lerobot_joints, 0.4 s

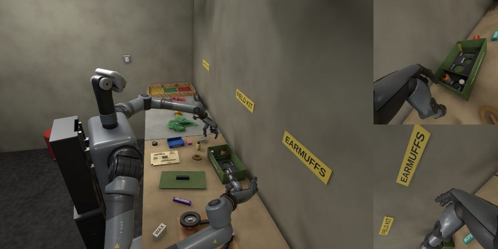R joints -28 48 21 117 -70 30 -129, 497 -319 1107, 51 86 4, 81 -46 -36, 96, tips 17 -13 122, 29 106 123, 6 107 125, -18 107 121. L joints 63 62 -66 82 99 -46 -14, 685 231 947, -5 -7 -100, -76 65 -1, 36, tips 16 -10 123, 27 -82 125, 6 -44 75, -13 -40 67. Torso joints 677. Base. Camera 28 -810 1709, 36 80 -48, 91 -42 -1
{"right_j1.pos": -27.5, "right_j2.pos": 48.2, "right_j3.pos": 20.8, "right_j4.pos": 116.7, "right_j5.pos": -70.2, "right_j6.pos": 30.1, "right_j7.pos": -128.8, "right_grip.pos": 100, "right_thumb_x.pos": 16.9, "right_thumb_y.pos": -12.7, "right_thumb_z.pos": 121.9, "right_index_x.pos": 29.1, "right_index_y.pos": 106.0, "right_index_z.pos": 123.5, "right_middle_x.pos": 5.6, "right_middle_y.pos": 107.0, "right_middle_z.pos": 124.6, "right_ring_x.pos": -18.0, "right_ring_y.pos": 106.8, "right_ring_z.pos": 121.1, "left_j1.pos": 63.1, "left_j2.pos": 62.3, "left_j3.pos": -65.8, "left_j4.pos": 81.6, "left_j5.pos": 98.6, "left_j6.pos": -46.2, "left_j7.pos": -13.6, "left_grip.pos": 38, "left_thumb_x.pos": 16.4, "left_thumb_y.pos": -10.3, "left_thumb_z.pos": 123.2, "left_index_x.pos": 26.8, "left_index_y.pos": -82.0, "left_index_z.pos": 124.7, "left_middle_x.pos": 5.6, "left_middle_y.pos": -44.1, "left_middle_z.pos": 74.7, "left_ring_x.pos": -13.1, "left_ring_y.pos": -40.4, "left_ring_z.pos": 66.7, "t1.pos": 677.5, "forward.pos": 0.0, "left.pos": 0.0, "turn_left.pos": 0.0}

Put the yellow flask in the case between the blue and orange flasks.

{"right_j1.pos": -27.4, "right_j2.pos": 48.3, "right_j3.pos": 20.8, "right_j4.pos": 116.6, "right_j5.pos": -70.2, "right_j6.pos": 30.1, "right_j7.pos": -128.7, "right_grip.pos": 100, "right_thumb_x.pos": 16.8, "right_thumb_y.pos": -12.7, "right_thumb_z.pos": 121.9, "right_index_x.pos": 29.1, "right_index_y.pos": 105.9, "right_index_z.pos": 123.5, "right_middle_x.pos": 5.6, "right_middle_y.pos": 107.0, "right_middle_z.pos": 124.6, "right_ring_x.pos": -18.0, "right_ring_y.pos": 106.8, "right_ring_z.pos": 121.1, "left_j1.pos": 55.2, "left_j2.pos": 69.6, "left_j3.pos": -61.6, "left_j4.pos": 82.2, "left_j5.pos": 109.3, "left_j6.pos": -48.7, "left_j7.pos": -24.9, "left_grip.pos": 38, "left_thumb_x.pos": 16.5, "left_thumb_y.pos": -10.2, "left_thumb_z.pos": 123.3, "left_index_x.pos": 26.4, "left_index_y.pos": -81.5, "left_index_z.pos": 124.7, "left_middle_x.pos": 5.6, "left_middle_y.pos": -44.0, "left_middle_z.pos": 74.2, "left_ring_x.pos": -13.2, "left_ring_y.pos": -40.5, "left_ring_z.pos": 66.2, "t1.pos": 676.7, "forward.pos": -0.1, "left.pos": 0.0, "turn_left.pos": 0.0}
